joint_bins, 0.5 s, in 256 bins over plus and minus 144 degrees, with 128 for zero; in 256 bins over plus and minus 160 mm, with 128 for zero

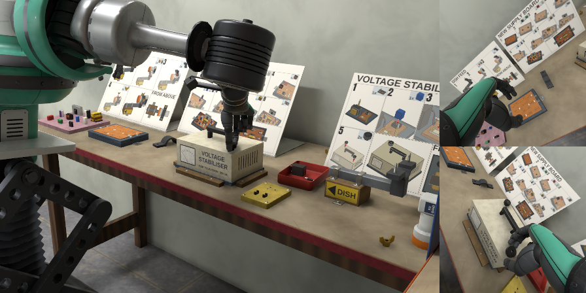R joints 69 79 -80 122 64 -42 19, 458 -235 830, 0 0 -100, 86 51 0, 32, tips 15 24 124, 24 71 125, 6 70 125, -10 41 63, -21 40 56. L joints 83 81 -73 135 60 -72 57, 449 244 952, -1 0 -100, -100 1 1, 43, tips 15 -18 124, 24 -76 126, 6 -76 125, -10 -40 66, -22 -39 60. Torso joints 225. Base. Camera -419 -915 1192, 73 60 -32, 64 -77 1

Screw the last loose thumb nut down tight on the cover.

132 120 128 111 166 113 63 84 128 128 128 128 128 128 128 128 128 128 128 130 128 128 130 128 128 128 128 128 128 128 114 128 128 128 128 128 128 128 128 128 128 128 128 128 128 128 128 128 128 128
